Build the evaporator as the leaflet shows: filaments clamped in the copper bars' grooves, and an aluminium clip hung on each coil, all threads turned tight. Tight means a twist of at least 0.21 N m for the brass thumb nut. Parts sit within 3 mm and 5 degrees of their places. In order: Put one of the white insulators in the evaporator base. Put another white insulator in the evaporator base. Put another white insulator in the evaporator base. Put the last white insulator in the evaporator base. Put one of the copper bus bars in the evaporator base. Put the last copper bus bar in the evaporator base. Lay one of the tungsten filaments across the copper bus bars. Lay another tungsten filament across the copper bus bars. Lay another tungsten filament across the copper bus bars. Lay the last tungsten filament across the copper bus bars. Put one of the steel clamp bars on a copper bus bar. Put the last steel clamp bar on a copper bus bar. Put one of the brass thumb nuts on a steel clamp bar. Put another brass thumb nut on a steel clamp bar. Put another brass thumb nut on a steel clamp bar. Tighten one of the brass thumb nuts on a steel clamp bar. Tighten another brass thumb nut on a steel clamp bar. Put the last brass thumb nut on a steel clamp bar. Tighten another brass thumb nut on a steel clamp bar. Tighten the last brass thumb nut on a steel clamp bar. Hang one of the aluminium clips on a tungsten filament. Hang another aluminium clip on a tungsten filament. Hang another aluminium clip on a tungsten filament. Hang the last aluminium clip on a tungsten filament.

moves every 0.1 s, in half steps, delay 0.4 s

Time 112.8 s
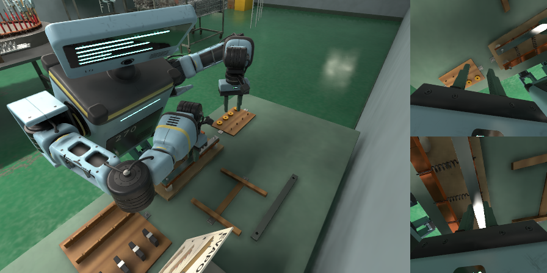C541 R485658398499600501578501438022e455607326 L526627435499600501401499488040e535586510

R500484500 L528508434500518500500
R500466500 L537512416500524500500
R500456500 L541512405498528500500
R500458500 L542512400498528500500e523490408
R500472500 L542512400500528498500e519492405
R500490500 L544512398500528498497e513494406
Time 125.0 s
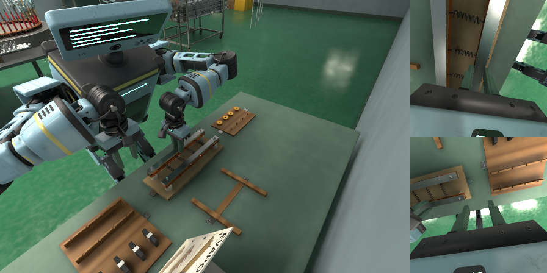C541 R438628365500600501438501422042e377591321 L470658409500600500422500562022e520592467

R480500459 L500498500
R469500435 L500482500
R460500416 L503464506
R455500403 L519456527500496500500e513470536
R452500399 L538456552500494500500e521470567
R453500403 L554472571500492500500e528484592
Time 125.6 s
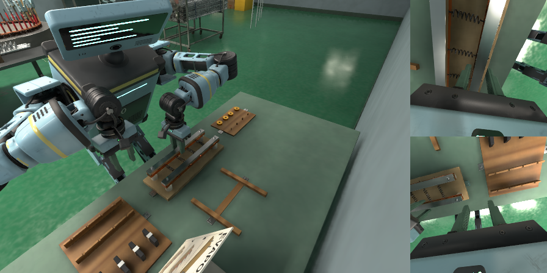C541 R435628360500600501438501422042e369592320 L470657409500600500422500562036e520592468

R456500409 L562492582500490500503e526498607
R465500425 L565500585502488500500
R475500446 L565502585502488500500
R486500470 L567500585502488500500
R494500489 L567500585502490500500
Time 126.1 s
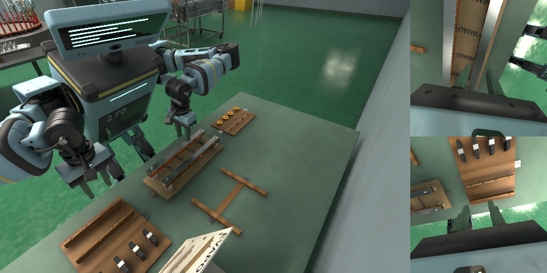C541 R423628334500600501438501422042e349596322 L479648421500600500419500558036e526587487

L565500583500490500500e486512617
L565502583500488500503e475510615
L565504583502488500500e470514608
L563510584502488500500e463522597
L556528571502490498500
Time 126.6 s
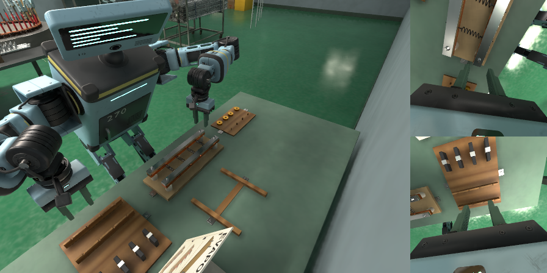C541 R418628324500600501438500422042e344596323 L497648444500600500413500549039e526591519

L546550559502492500500
L527556536
L513550516
L505530503
L502512500
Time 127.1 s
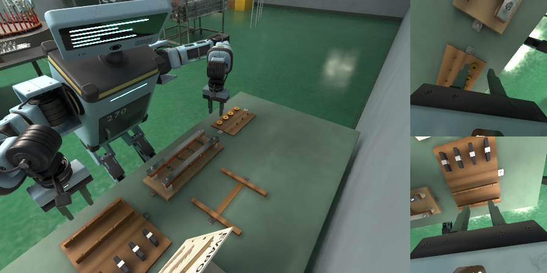C541 R418628324500600501438500422042e345597323 L513652465500600501408499540042e517596543

hold
hold
hold
hold
hold
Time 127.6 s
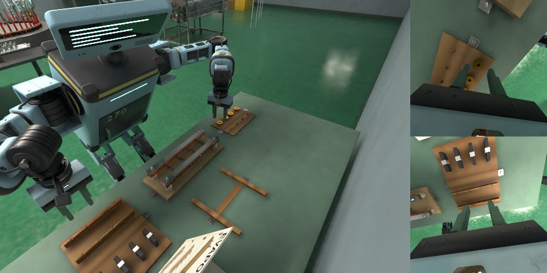C541 R418628324500600501438500422042e345597323 L516661469499600501408499539042e516599545

L500510500
L500522500500502500500
L500530500
L500532498
L500526500
L498518500
L500508500
hold
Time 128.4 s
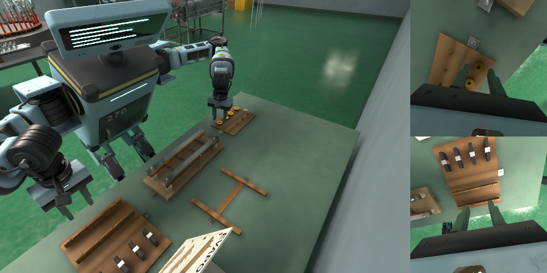C541 R418628324499600501438500422042e345597323 L516666469499600501408499540042e517601545

hold
L500500500498500500482
hold
hold
hold
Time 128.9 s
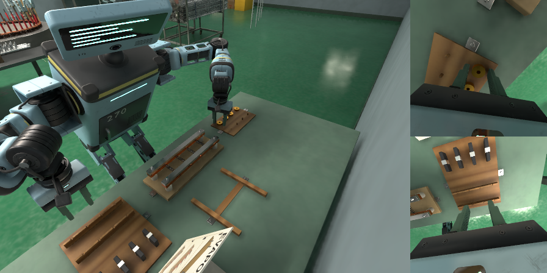C541 R418628324499600501438500422042e345597323 L516669468500600501408499540042e517601544

hold
hold
hold
hold
hold
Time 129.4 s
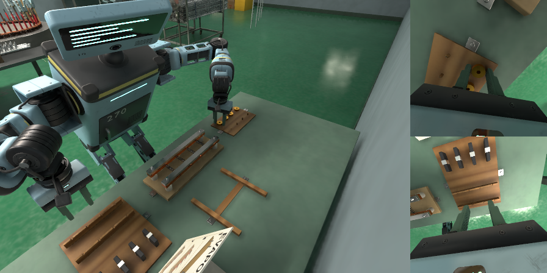C541 R418628324499600501438500422042e345597323 L516669468499600500408499540028e516601545

hold
L500482500
L500460500
L500438500e498476502
L498422498
L493406487
L484408470
L470434440
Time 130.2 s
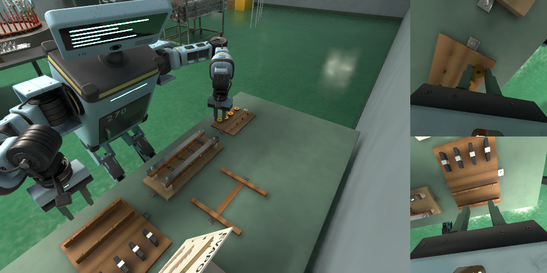C541 R418628324499600501438500422042e345597323 L516662468499600500408499540028e516599545

L458468416
L449490404e538468389
L448498400
L448500400
L446502400
